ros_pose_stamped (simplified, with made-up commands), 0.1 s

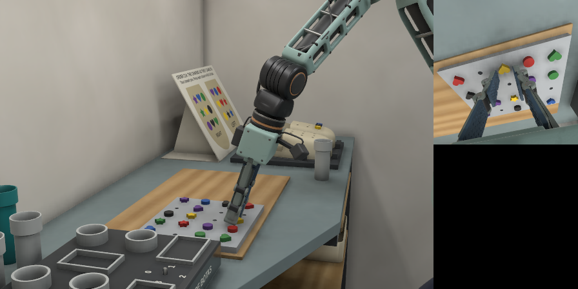R 502 263 46, 32 0 -95, 1 100 0, 30. Base. Camera 258 1241 401, 27 -94 -21, -96 -28 0
pose: {position: {x: 0.5015, y: 0.2634, z: 0.0460}, orientation: {x: 0.006, y: 0.987, z: 0.000, w: 0.161}}
gripper: {position: 0.0300}
base: {forward: 0.0000, left: 0.0000, turn_left: 0.000}

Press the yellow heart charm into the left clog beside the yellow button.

pose: {position: {x: 0.5014, y: 0.2625, z: 0.0458}, orientation: {x: 0.007, y: 0.987, z: 0.000, w: 0.162}}
gripper: {position: 0.0090}
